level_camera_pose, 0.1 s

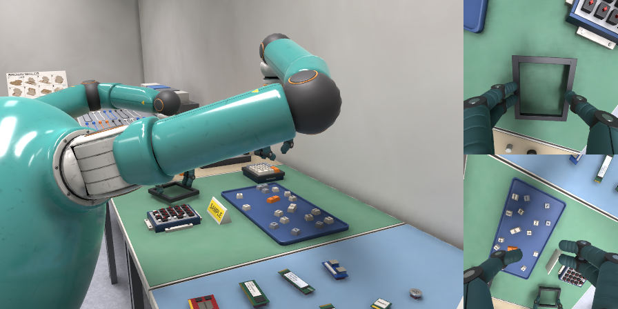R 96 245 892, 0 100 0, -63 0 -78, 51, tips 0 -35 132, 12 33 133, -12 33 133. L -176 379 1092, 1 100 0, -74 1 -67, 75, tips 0 47 146, 12 -45 147, -12 -45 147. Base. Camera 417, -1 26 97, 100 3 0
R524561473500600500437500422051t500500500i500500500m500500500 L456595523501600500426501433075t500500500i500500500m500500500 B500500500

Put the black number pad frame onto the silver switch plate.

L457587518501600500442500419060t500491500i500507500m500508500
